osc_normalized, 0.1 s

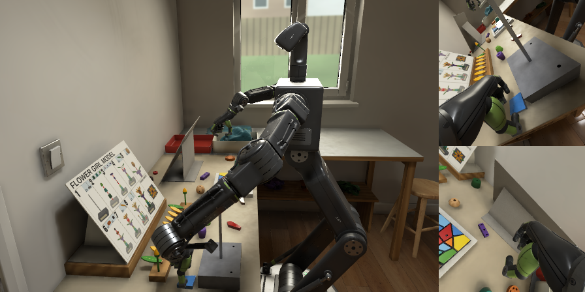R 396 -297 967, 1 0 -100, 95 32 1, 21, tips 16 21 107, 17 72 108, 6 43 74, -10 40 66, -22 39 60. L 308 563 800, 0 0 -100, -15 99 0, 31, tips 16 -15 107, 16 -79 108, 7 -43 74, -10 -41 66, -22 -39 59. Base. Camera 33 1257 1438, 22 -92 -31, -97 -23 -2

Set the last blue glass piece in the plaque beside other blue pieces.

[0.000, 0.000, 0.000, 0.000, 0.000, 0.000, 0.55, 0.000, 0.000, 0.000, 0.000, 0.000, 0.000, 0.000, 0.000, 0.000, 0.000, 0.000, 0.000, 0.000, 0.000, 0.000, 0.003, -0.004, -0.014, 0.000, 0.000, 0.000, 0.35, 0.000, 0.000, 0.000, 0.000, 0.000, 0.000, 0.000, 0.000, 0.000, 0.000, 0.000, 0.000, 0.000, 0.000, 0.000, 0.000, 0.000, 0.000]
